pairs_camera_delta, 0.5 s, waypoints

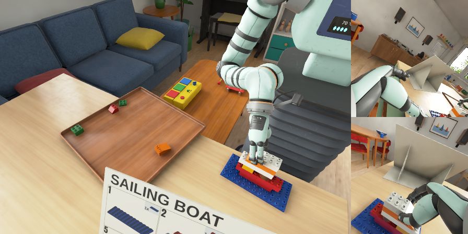R 234 105 511, 30 83 47, -59 55 -59, 26, tips 13 21 104, 17 59 105, 3 59 105. L 563 204 358, -89 -19 42, 43 -66 61, 81, tips 13 10 103, 18 -89 104, 3 -89 105. Base. Camera 549, 0 -71 -70

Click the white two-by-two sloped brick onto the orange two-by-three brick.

R: position x=+1 y=+2 z=+1 rotation rx=+0.9 ry=+0.5 rz=-0.5 grip=+7 thumb thumb_x=+0 thumb_y=-4 thumb_z=+0 index index_x=+0 index_y=+3 index_z=+0 middle middle_x=+0 middle_y=+3 middle_z=+0 | L: position x=-1 y=+1 z=+0 rotation rx=+0.0 ry=+0.0 rz=+0.0 | base forward=+0 left=+0 turn_left=+0.0
